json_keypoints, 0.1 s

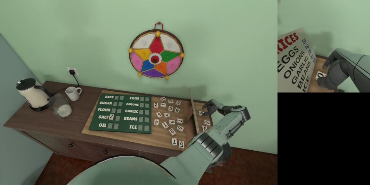R 449 -619 62, 22 30 -93, 81 -59 0, 21, tips 20 28 149, 20 84 150, 8 52 89, -13 49 80. Base. Head -16 49. Camera 105 -22 832, 63 -19 -75, -28 -96 0
{"arm": {"points": [422.5, -655.6, 172.9, 432.6, -607.6, 61.6, 465.4, -631.4, 61.6], "thumb": [19.7, 28.4, 148.9], "index": [19.8, 83.7, 150.5], "middle": [8.4, 52.5, 89.3], "ring": [-13.4, 48.7, 79.7]}, "base": [0.0, 0.0, 0.000], "head": [-0.286, 0.850]}

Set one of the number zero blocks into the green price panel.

{"arm": {"points": [422.6, -655.8, 166.7, 432.7, -607.8, 55.4, 465.4, -631.6, 55.4], "thumb": [19.3, 28.0, 148.9], "index": [19.6, 83.5, 150.5], "middle": [8.3, 52.5, 89.4], "ring": [-13.4, 48.7, 79.8]}, "base": [0.1, 0.0, 0.001]}
